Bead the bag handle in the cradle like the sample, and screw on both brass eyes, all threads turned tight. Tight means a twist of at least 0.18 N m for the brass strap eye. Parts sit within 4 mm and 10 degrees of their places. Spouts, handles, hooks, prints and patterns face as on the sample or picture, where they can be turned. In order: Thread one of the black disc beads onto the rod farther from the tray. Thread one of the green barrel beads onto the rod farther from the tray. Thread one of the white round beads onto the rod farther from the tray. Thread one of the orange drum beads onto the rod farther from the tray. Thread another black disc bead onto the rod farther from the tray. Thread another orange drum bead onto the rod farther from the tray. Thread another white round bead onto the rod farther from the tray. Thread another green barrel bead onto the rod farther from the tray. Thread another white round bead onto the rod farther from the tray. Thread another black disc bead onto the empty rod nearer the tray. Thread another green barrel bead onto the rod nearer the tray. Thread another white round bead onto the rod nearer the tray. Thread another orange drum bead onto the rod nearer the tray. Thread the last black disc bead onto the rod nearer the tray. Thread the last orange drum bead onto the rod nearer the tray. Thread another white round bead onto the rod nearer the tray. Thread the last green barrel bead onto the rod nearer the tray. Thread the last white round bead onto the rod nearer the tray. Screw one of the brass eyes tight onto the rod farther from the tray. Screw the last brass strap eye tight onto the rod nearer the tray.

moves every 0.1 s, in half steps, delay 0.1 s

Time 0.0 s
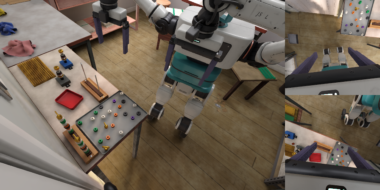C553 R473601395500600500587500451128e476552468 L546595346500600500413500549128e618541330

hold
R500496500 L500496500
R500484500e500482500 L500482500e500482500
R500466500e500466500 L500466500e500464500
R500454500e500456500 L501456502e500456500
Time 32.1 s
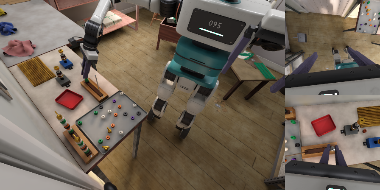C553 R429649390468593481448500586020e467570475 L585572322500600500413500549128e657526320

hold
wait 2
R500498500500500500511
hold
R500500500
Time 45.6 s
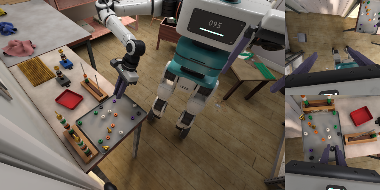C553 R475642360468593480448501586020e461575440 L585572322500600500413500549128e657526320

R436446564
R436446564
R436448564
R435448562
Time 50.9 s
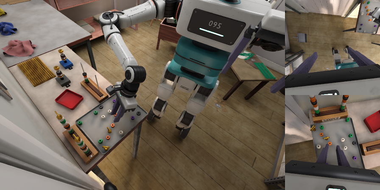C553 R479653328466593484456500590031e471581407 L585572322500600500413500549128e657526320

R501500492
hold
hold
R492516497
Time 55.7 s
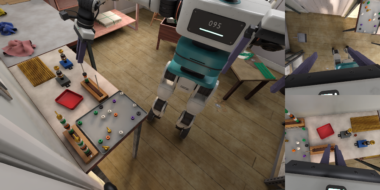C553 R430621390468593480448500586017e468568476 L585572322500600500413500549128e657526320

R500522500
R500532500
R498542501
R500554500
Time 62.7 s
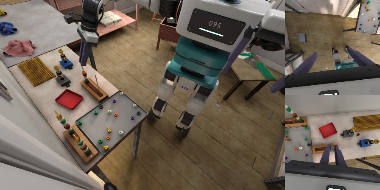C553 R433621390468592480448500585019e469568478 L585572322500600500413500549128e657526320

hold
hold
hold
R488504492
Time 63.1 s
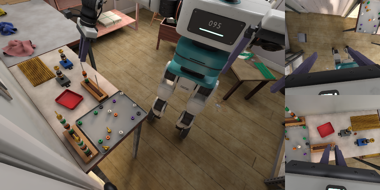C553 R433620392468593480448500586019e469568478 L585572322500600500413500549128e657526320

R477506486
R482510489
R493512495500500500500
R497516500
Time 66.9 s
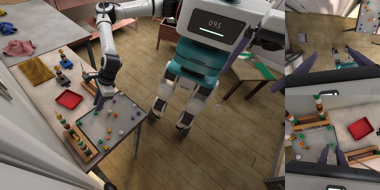C553 R455653343467593483456500590027e463578427 L585572322500600500413500549128e657526320

hold
hold
hold
R493516498
R488532495
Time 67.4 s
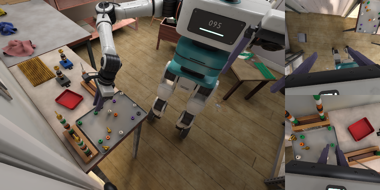C553 R454654343467593483456501590027e463579427 L585572322500600500413500549128e657526320

R486538493
R489536494
R490532495
R490526495
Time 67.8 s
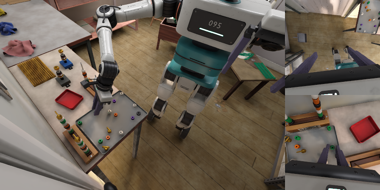C553 R451662342467593483456500590027e464582425 L585572322500600500413500549128e657526320

R495516497
hold
hold
R500498500500500500488
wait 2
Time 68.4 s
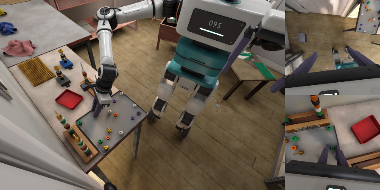C553 R451664341467593483456500590027e464583425 L585572322500600500413500549128e657526320

hold
hold
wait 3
R507478505
R512450511
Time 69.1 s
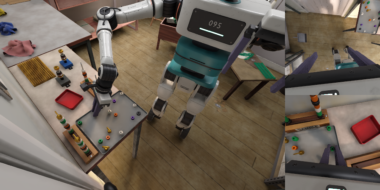C553 R451664341467593483456500590018e464582425 L585572322500600500413500549128e657526320

R507426520e489462523
R495416528
R476416537
R460422543503496500500
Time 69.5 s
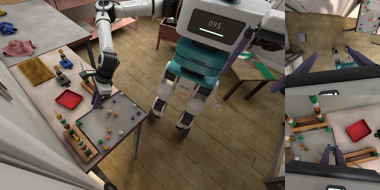C553 R451647346466593483456501590018e461574433 L585572322500600500413500549128e657526320

R451428551
R451436559500496500500
R457446569500496500500
R465454578500496500500
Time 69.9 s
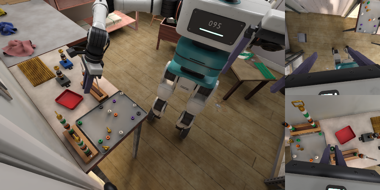C553 R441631359467593482453500588018e461569448 L585572322500600500413500549128e657526320

R472460586500496500500
R478468591502496499500
R482472592502496499500
R484474588
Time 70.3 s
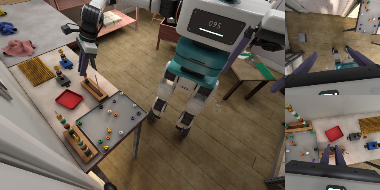C553 R435623378468593481450501587018e465568468 L585572322500600500413500549128e657526320

R488480571500498500500
R492488549
R497494524
R498498507503500500500
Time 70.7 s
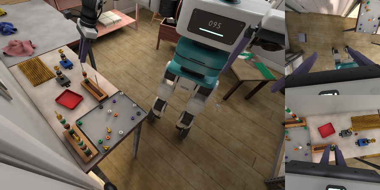C553 R433619392468593480449501586018e469568479 L585572322500600500413500549128e657526320

hold
R499500498
hold
hold
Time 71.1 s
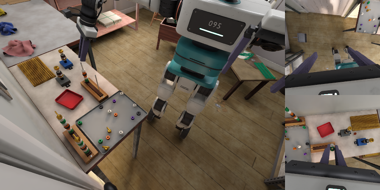C553 R433619392468593481449500586018e469568478 L585572322500600500413500549128e657526320

R488504492
R477506486
R482510489
R493512495
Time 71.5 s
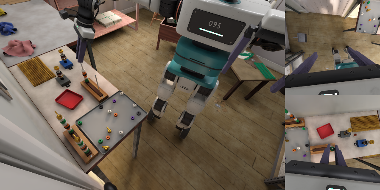C553 R430620390468593481449500586018e468568476 L585572322500600500413500549128e657526320

R499516498498500501500
R500522500
R500532500
R500538500
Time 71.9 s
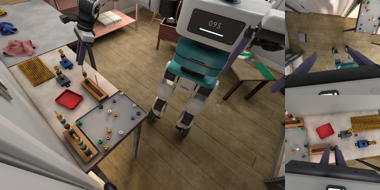C553 R429625390468593481449500586018e468568476 L585572322500600500413500549128e657526320

R500538500
R501532502
R500518500
R500506500
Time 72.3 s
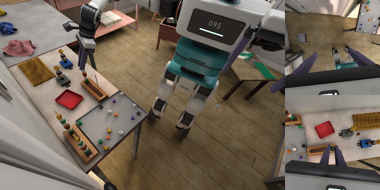C553 R429632390468593481449500586018e468569476 L585572322500600500413500549128e657526320

hold
hold
R500500500500500500513
hold
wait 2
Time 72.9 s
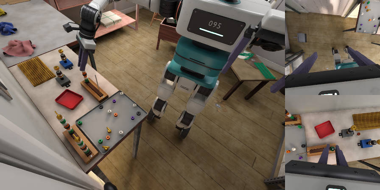C553 R429632390468593481449500586031e468569476 L585572322500600500413500549128e657526320

hold
hold
R510494505
R529482515
R550484509
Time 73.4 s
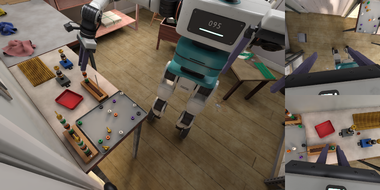C553 R432630392468593481449500586031e469568478 L585572322500600500413500549128e657526320

R569500488
R577518467502502499500
R574530451
R569536445500504500500e473506436
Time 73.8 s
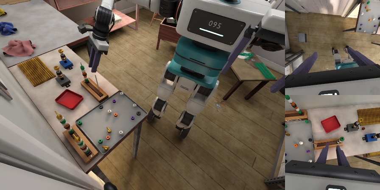C553 R448633385467593481449500586031e466569473 L585572322500600500413500549128e657526320

R566538442e475508426
R562538438499504498500e479510418
R560540435500504497500e484516408
R552538428500504500500e488516401
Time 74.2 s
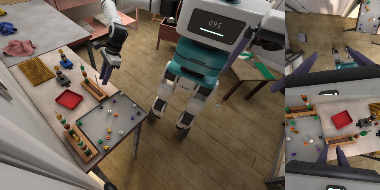C553 R462642371467593482452500588031e461572455 L585572322500600500413500549128e657526320

R545538424500504500500
R537536420
R528536420499502498500
R520530429497504500500
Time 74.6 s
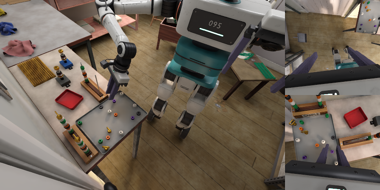C553 R470650354467593484455500589031e462576433 L585572322500600500413500549128e657526320

R514522446
R507512465
R504504486500500500500
hold
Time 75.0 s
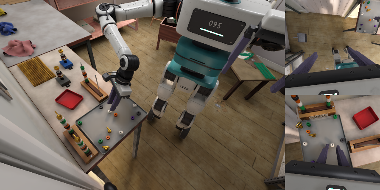C553 R472654346466593484456500590031e464579424 L585572322500600500413500549128e657526320

R498500501
hold
R496510498
R492524497
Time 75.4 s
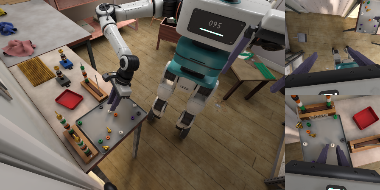C553 R472654345466593483456500590031e464579424 L585572322500600500413500549128e657526320

R488534495
R486536493
R488536495
R490530495
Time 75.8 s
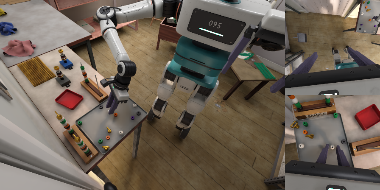C553 R469662344466593484456500590031e465582423 L585572322500600500413500549128e657526320

R493520495
R496508498
hold
hold
